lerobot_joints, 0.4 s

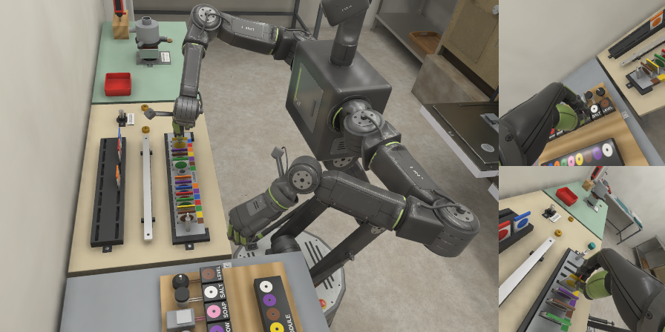R joints 105 14 -122 95 -84 100 -11, 448 -151 97, 0 -4 -100, -8 -100 4, 0, tips 15 39 124, 24 53 125, 6 53 126, -10 42 56, -22 42 51. L joints 72 96 -62 132 -105 67 -139, 382 364 206, 1 0 -100, -100 0 -1, 0, tips 15 -42 124, 24 -50 125, 6 -50 125, -10 -42 60, -22 -40 55. Torso joints 444. Base. Camera 594 897 947, -27 -69 -67, -96 28 9
{"right_j1.pos": 105.1, "right_j2.pos": 14.5, "right_j3.pos": -121.8, "right_j4.pos": 94.8, "right_j5.pos": -84.2, "right_j6.pos": 100.1, "right_j7.pos": -11.2, "right_grip.pos": 0, "right_thumb_x.pos": 14.9, "right_thumb_y.pos": 38.6, "right_thumb_z.pos": 123.7, "right_index_x.pos": 24.0, "right_index_y.pos": 53.2, "right_index_z.pos": 125.4, "right_middle_x.pos": 5.9, "right_middle_y.pos": 53.0, "right_middle_z.pos": 125.5, "right_ring_x.pos": -10.0, "right_ring_y.pos": 42.1, "right_ring_z.pos": 56.1, "right_little_x.pos": -22.0, "right_little_y.pos": 42.1, "right_little_z.pos": 50.8, "left_j1.pos": 72.4, "left_j2.pos": 95.5, "left_j3.pos": -62.2, "left_j4.pos": 131.7, "left_j5.pos": -105.3, "left_j6.pos": 66.9, "left_j7.pos": -139.5, "left_grip.pos": 0, "left_thumb_x.pos": 14.9, "left_thumb_y.pos": -41.9, "left_thumb_z.pos": 124.1, "left_index_x.pos": 24.2, "left_index_y.pos": -50.0, "left_index_z.pos": 125.3, "left_middle_x.pos": 5.8, "left_middle_y.pos": -49.9, "left_middle_z.pos": 125.0, "left_ring_x.pos": -9.8, "left_ring_y.pos": -41.5, "left_ring_z.pos": 60.4, "left_little_x.pos": -21.6, "left_little_y.pos": -40.3, "left_little_z.pos": 54.7, "t1.pos": 443.9, "forward.pos": 0.0, "left.pos": 0.0, "turn_left.pos": 0.0}

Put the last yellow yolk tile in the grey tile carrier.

{"right_j1.pos": 103.0, "right_j2.pos": 11.9, "right_j3.pos": -123.4, "right_j4.pos": 91.6, "right_j5.pos": -85.1, "right_j6.pos": 101.1, "right_j7.pos": -12.6, "right_grip.pos": 0, "right_thumb_x.pos": 13.8, "right_thumb_y.pos": 41.4, "right_thumb_z.pos": 122.8, "right_index_x.pos": 23.1, "right_index_y.pos": 50.7, "right_index_z.pos": 124.4, "right_middle_x.pos": 6.1, "right_middle_y.pos": 50.4, "right_middle_z.pos": 124.1, "right_ring_x.pos": -10.0, "right_ring_y.pos": 42.0, "right_ring_z.pos": 57.6, "right_little_x.pos": -21.0, "right_little_y.pos": 41.1, "right_little_z.pos": 52.3, "left_j1.pos": 72.4, "left_j2.pos": 95.5, "left_j3.pos": -62.1, "left_j4.pos": 131.7, "left_j5.pos": -105.3, "left_j6.pos": 66.8, "left_j7.pos": -139.4, "left_grip.pos": 0, "left_thumb_x.pos": 14.9, "left_thumb_y.pos": -43.7, "left_thumb_z.pos": 122.8, "left_index_x.pos": 23.2, "left_index_y.pos": -49.0, "left_index_z.pos": 125.2, "left_middle_x.pos": 5.6, "left_middle_y.pos": -48.8, "left_middle_z.pos": 124.5, "left_ring_x.pos": -9.8, "left_ring_y.pos": -41.6, "left_ring_z.pos": 60.4, "left_little_x.pos": -21.3, "left_little_y.pos": -40.3, "left_little_z.pos": 54.8, "t1.pos": 443.9, "forward.pos": 0.0, "left.pos": 0.0, "turn_left.pos": 0.0}
